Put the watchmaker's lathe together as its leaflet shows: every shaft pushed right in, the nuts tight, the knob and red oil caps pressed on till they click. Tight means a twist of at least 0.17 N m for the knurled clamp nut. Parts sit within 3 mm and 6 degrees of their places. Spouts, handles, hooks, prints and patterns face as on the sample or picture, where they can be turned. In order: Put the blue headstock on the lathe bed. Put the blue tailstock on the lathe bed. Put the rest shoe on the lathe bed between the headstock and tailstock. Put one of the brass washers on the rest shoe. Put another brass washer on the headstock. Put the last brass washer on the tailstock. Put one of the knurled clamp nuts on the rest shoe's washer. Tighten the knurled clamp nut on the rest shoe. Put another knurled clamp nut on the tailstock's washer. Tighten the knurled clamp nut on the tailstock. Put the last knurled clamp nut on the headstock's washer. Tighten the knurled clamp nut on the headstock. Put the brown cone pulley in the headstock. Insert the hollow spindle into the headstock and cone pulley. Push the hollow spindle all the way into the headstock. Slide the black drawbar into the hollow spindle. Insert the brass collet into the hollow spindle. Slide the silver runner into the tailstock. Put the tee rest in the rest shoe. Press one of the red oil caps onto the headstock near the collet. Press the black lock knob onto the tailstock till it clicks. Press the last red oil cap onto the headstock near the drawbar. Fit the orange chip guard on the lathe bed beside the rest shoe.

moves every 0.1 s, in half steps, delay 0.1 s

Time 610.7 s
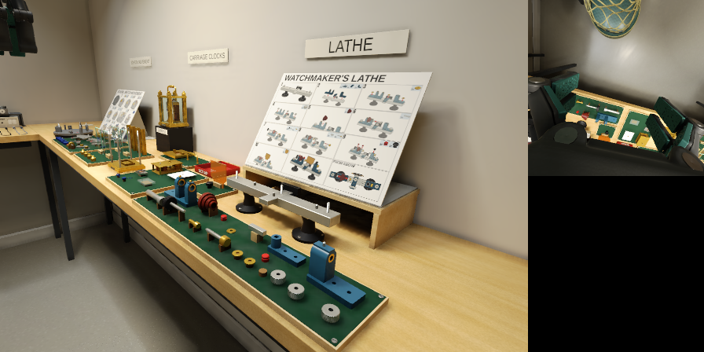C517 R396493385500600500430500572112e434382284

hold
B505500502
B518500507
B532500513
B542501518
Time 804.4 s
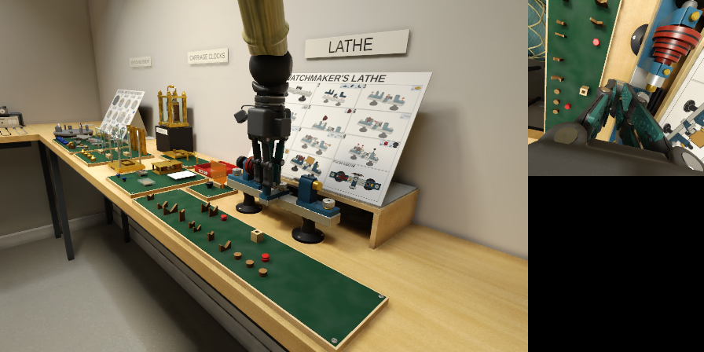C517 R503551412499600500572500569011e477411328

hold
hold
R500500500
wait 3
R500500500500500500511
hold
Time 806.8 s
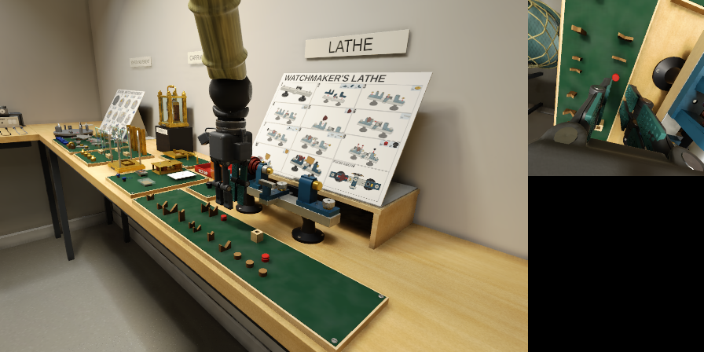C517 R482564411499600500572501569025e467412338

R493518498
R494510499
hold
hold
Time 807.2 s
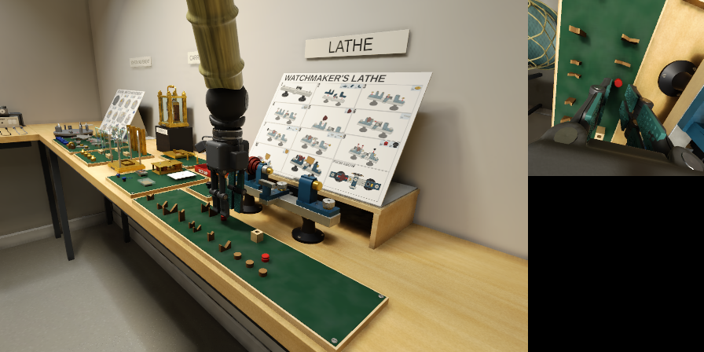C517 R481568411499600500572501569025e467414340

R500500500
hold
hold
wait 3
R499508498
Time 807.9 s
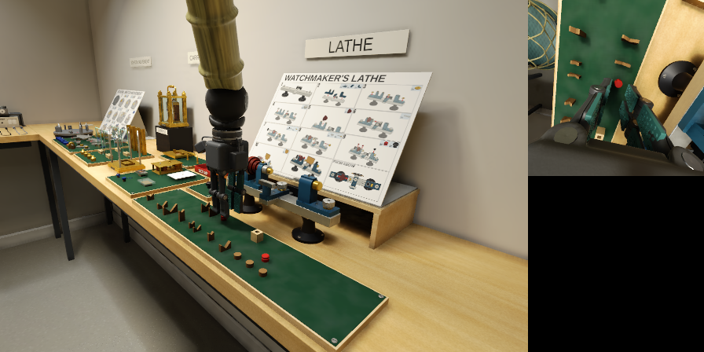C517 R481568411499600500572501569025e467414340

R497518500
R498522501
R500520500
R499514498
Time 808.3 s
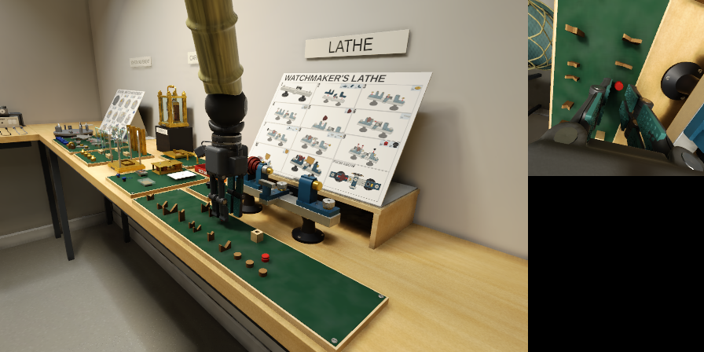C517 R481571411499600500572501569025e467416342

R499506498
R500502500
R500500500500500500475
R500500500
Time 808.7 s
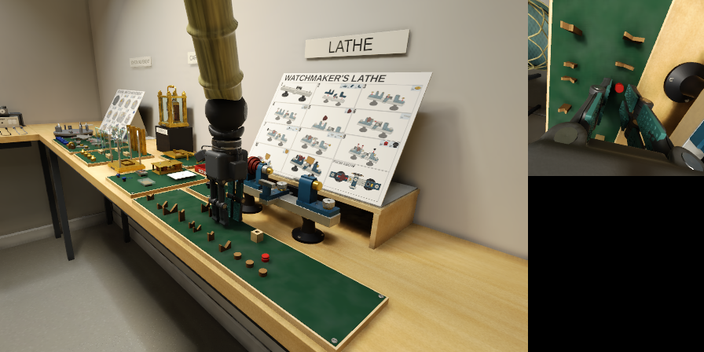C517 R481573411499600500573501569025e467417343

hold
hold
R500498500
R501488502
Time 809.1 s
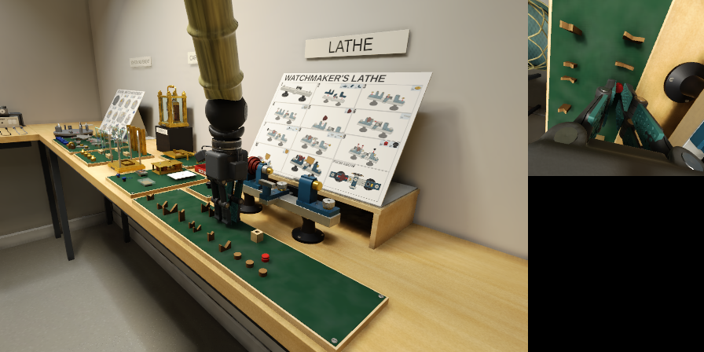C517 R481573411499600500572501569012e467417343

R504476502
R509454505
R516436513e508472468
R523418520e510470461
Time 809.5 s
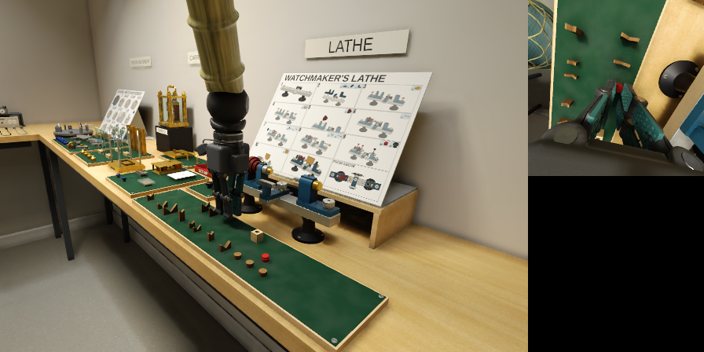C517 R482568411499600500572501569012e467414340

R527412522e506470462
R532414523
R534428527
R541444532
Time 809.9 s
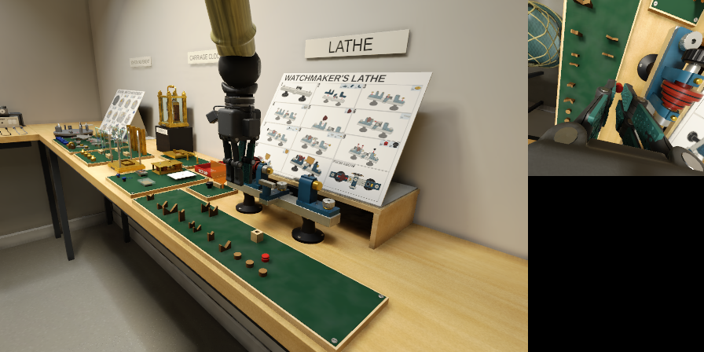C517 R488549416499600500572501569012e468408332

R547458537
R546474535e522520503
R541486532
R529496523
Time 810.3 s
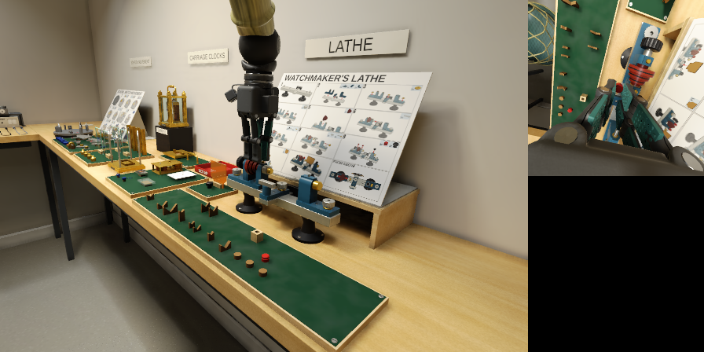C517 R498539423499600500572501569012e472409331

R517504515
R509504508
R505502503
hold
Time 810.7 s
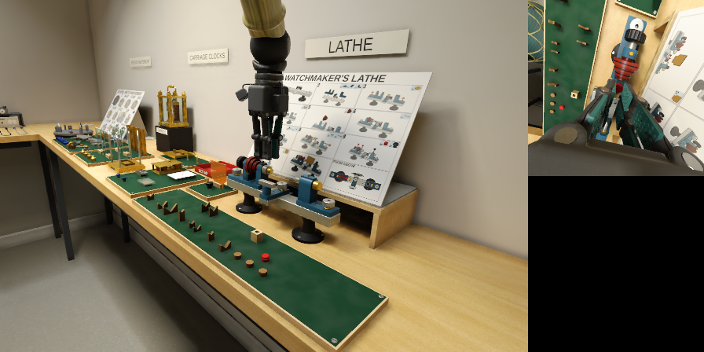C517 R503539427499600500572501569012e474413333

hold
R498500501
hold
hold
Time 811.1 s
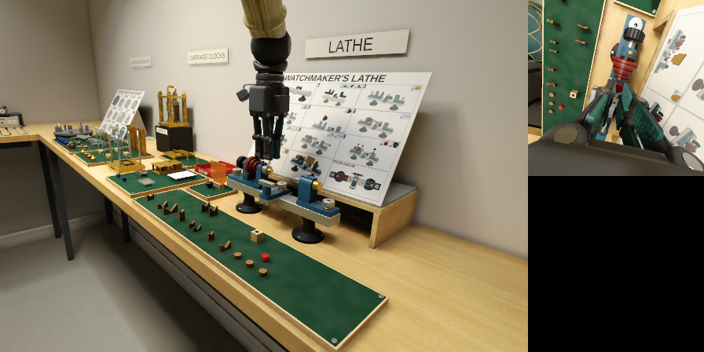C517 R503539427499600500572501569012e474413333

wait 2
R500502500
R501506502
R501510502
R498510501
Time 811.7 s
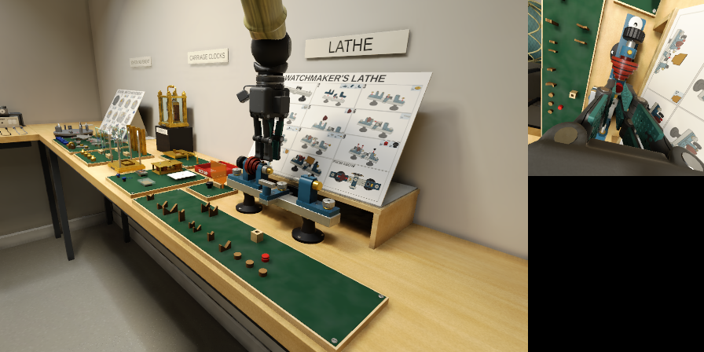C517 R503540427499600500572501569012e474413333

R498508501
R500510500
R500510500
R500514500
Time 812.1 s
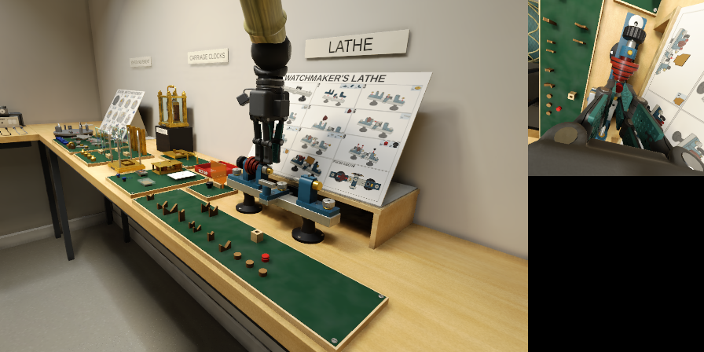C517 R503542427499600500572500569012e474414334

R500518500
R500522500
R500524500
R500528500
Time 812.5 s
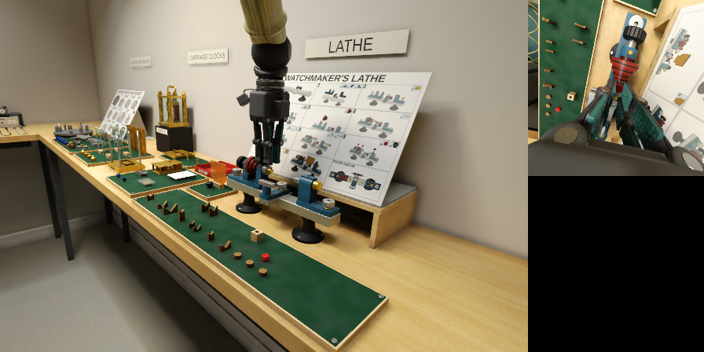C517 R503542427499600501572500569012e474415334

R500534500497502500500
R502504503500500500500
R501504502497500500500
hold
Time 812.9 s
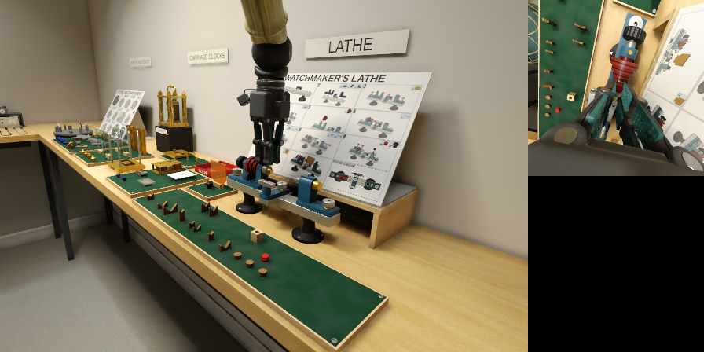C517 R503542427498600501572501569012e475414334

hold
hold
hold
R501500502
hold
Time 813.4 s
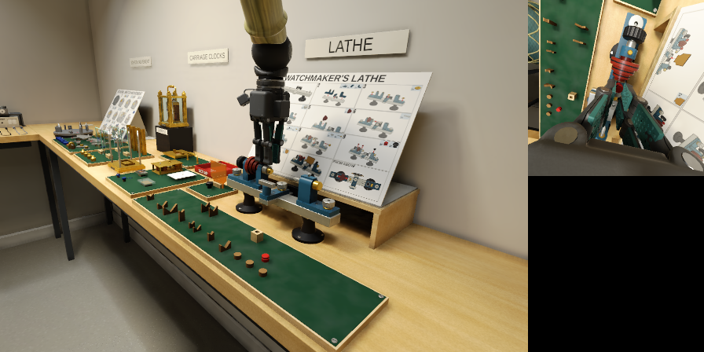C517 R503542427498600500573501569012e474414334

hold
hold
R500500500
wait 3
R500500500500500500513
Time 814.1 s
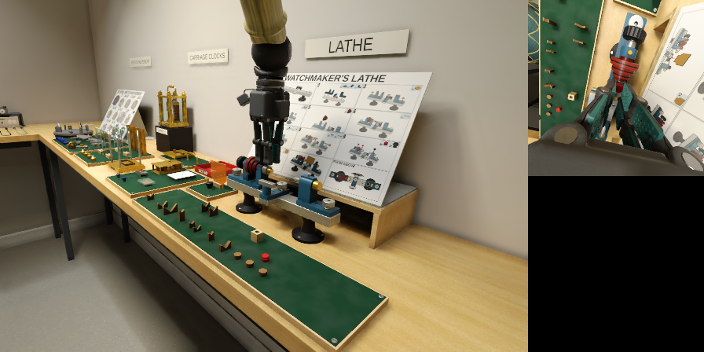C517 R503542427499600500573501569012e474414334

hold
hold
hold
hold
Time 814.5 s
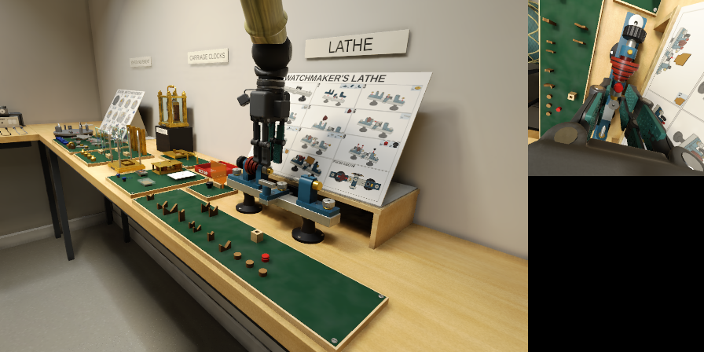C517 R503542427499600500573501569025e474414334

R498494501
R497486502500498500500
R486480511499486498500
R470480524499472498500
R453488540500456500500
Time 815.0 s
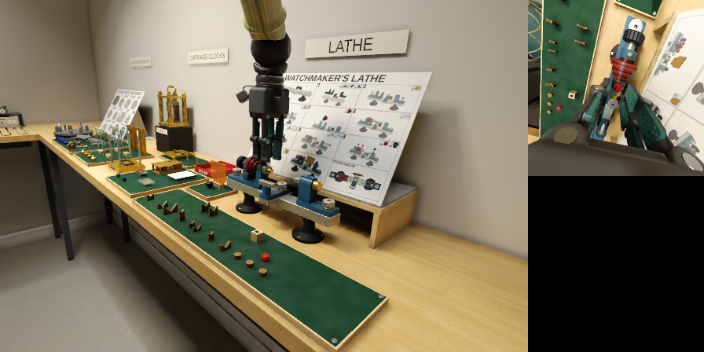C517 R502540428499600500570501572025e473413334

R442496552500442500507e502522519
R435502557500436500500e504528525
R434504555500436500500
R434508555501436502500
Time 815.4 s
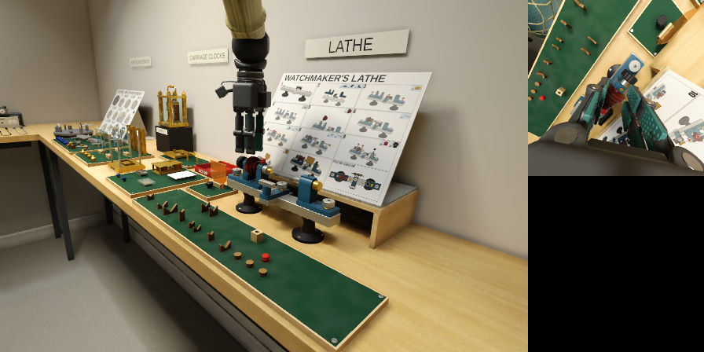C517 R490538439500600499535501594033e472417338

R437512553501440502500
R442522549500444500500
R443534548500444500500e497550538
R442546549500442500500e501560540
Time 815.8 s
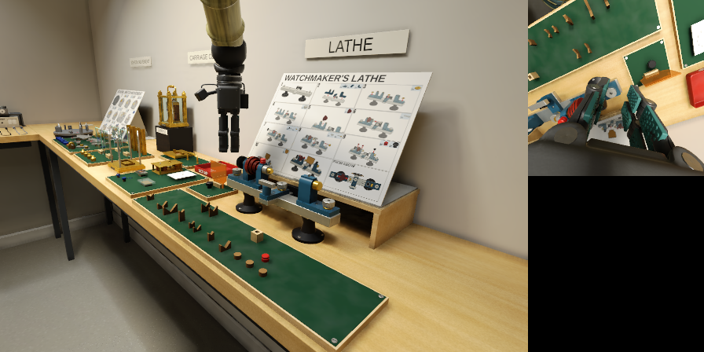C517 R476541451499600499489501599032e471424346

R442556552501442502500
R448560544501450502500
R458560534502462499500
R470556524502472499500
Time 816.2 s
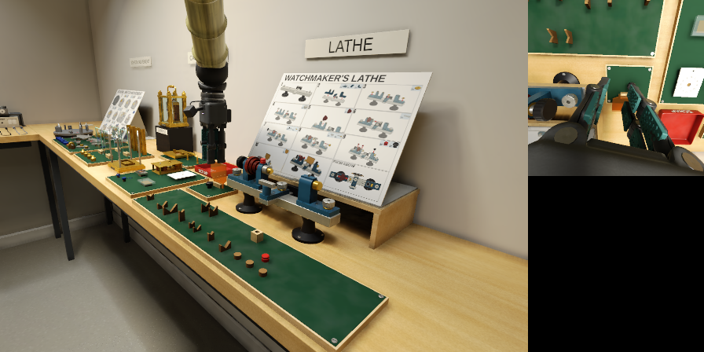C517 R464552461499600499449500586032e469438356

R477554519501478502500
R483544514501482502500
R490530510502488499500
R492516506502494499500
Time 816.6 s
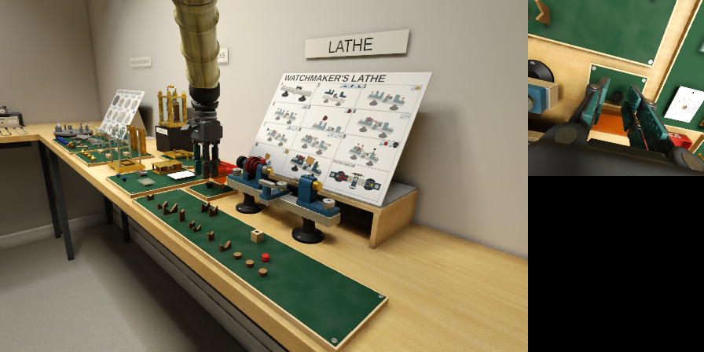C517 R459564466499600499434500575032e467448362

R494510502e504512502
R498504501500498500500
hold
hold
